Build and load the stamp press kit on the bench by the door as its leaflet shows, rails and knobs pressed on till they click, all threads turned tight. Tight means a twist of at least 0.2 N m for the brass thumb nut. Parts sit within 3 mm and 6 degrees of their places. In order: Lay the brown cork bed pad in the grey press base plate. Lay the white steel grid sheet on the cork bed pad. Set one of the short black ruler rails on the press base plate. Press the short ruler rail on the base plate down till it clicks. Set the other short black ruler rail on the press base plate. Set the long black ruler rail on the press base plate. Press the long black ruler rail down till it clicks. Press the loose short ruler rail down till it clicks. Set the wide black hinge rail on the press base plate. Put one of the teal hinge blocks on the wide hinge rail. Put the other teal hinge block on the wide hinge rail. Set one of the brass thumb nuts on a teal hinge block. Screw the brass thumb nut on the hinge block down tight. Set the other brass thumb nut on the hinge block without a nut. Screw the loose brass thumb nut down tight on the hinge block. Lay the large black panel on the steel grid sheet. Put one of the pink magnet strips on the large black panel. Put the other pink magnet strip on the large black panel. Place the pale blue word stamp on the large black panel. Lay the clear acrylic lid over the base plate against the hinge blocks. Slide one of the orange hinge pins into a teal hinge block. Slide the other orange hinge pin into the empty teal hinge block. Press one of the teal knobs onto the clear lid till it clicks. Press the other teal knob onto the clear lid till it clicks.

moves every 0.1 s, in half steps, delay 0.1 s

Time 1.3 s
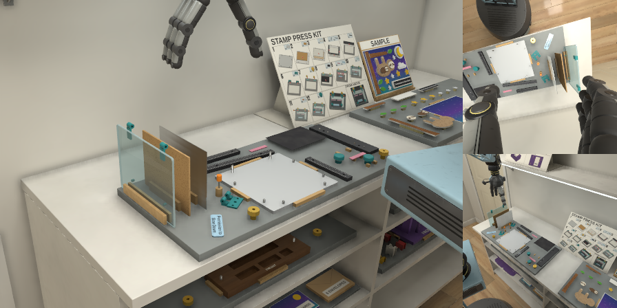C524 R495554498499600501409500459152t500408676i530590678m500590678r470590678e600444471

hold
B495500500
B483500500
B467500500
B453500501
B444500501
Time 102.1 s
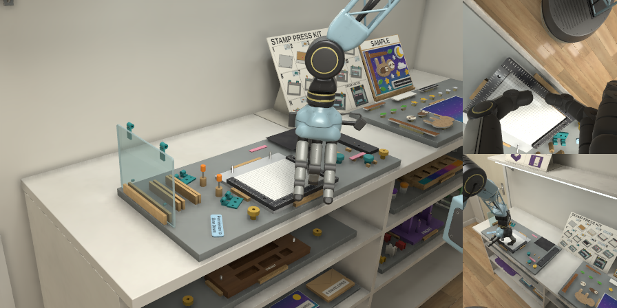C524 R552627503498600494478493403019t500477659i530623659m500519660r470624657e625470492

R505500526500596500500
R505500526502596500500
R505500526502596500500
R505500526500596500500
R506502528500596500500
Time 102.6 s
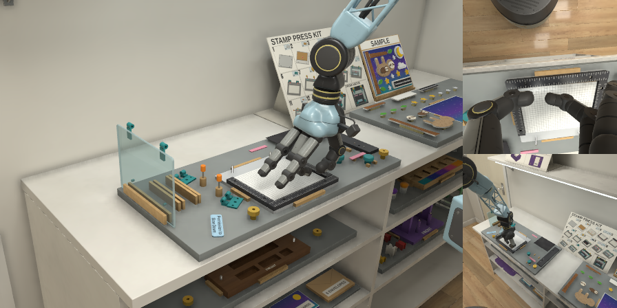C524 R553627509494600497417493444018t500478658i530623659m500519660r470624657e619465484

R506502528500596500500
R505500526502596498500
R503498526502596498500
R503500526502596498500
R503500526502596500500
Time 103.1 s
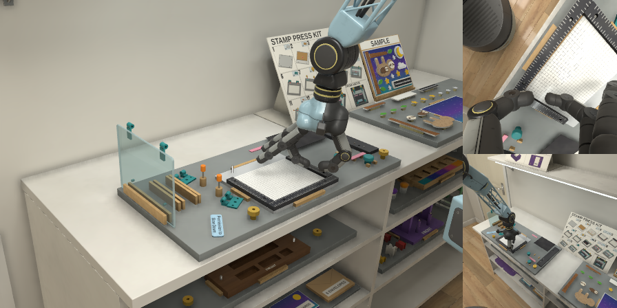C524 R554627516493600503406493533018t500478658i530623659m500519660r470624657e610462476

R505502526500596500500
R505500526500596500500
R505500526502596498500
R503500526502596498500
R501500526502596500500
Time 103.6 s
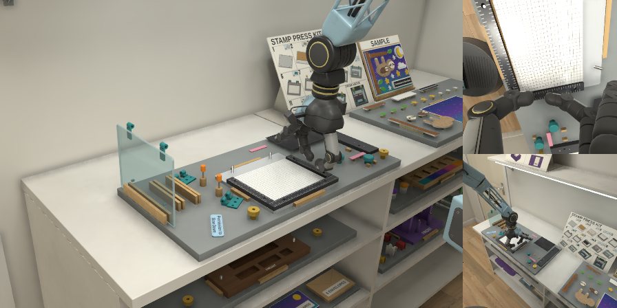C524 R555627522497600506455493589018t500478658i530623659m500519660r470624657e599463468

R504500528502596500500
R504500528502596500500
R503502524500594498500
R503504526500590498500
R503506522502576500500
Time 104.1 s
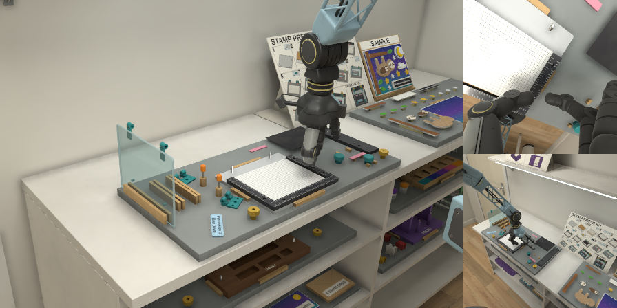C524 R556627529503600506543494590018t500478658i530623659m500519660r470624657e587467461

R500508518502560500500
R501510510502540500500
R503510508500522500500
hold
R500502500
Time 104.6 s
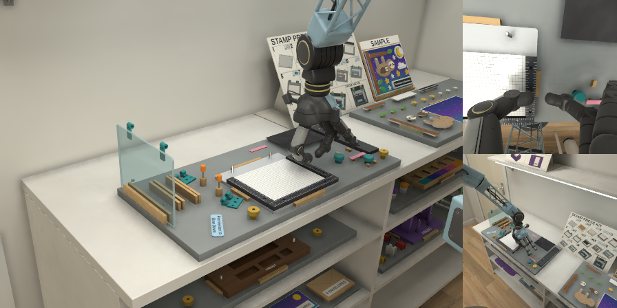C524 R556629533505600505575493566018t500478658i530623659m500519660r470624657e580472460

hold
hold
hold
R500510498
R499522496502500500500
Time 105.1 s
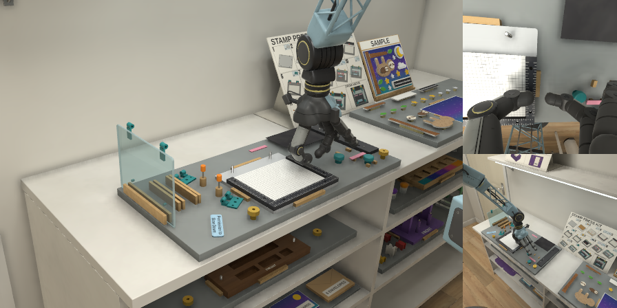C524 R556629533505600504575493566018t500478658i530623659m500519660r470624657e580472460

R499526496
R500522498
R502522502t500500501
R502526502
R504524503t500498503
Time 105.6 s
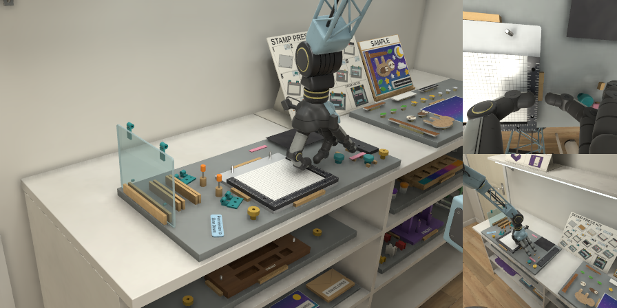C524 R555633532504600505575494566015t500480654i530623659m500519660r470624657e579474461

Rt500497505
Rt500496507
Rt500495509
Rt500494510
Rt500494511
